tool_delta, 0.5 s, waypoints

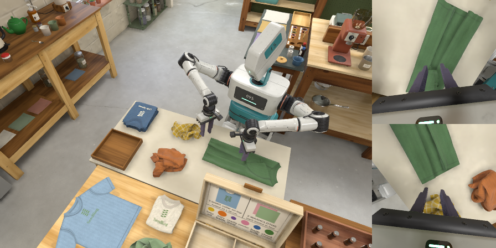R 122 1125 880, -3 100 -6, -86 -5 -51, 40. L 319 1121 714, 1 100 2, -12 -2 99, 40. Base. Camera 2018, 0 76 64, 100 0 0

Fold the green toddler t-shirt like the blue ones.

R512472508496506562500 L607520508498499431500 B500500500
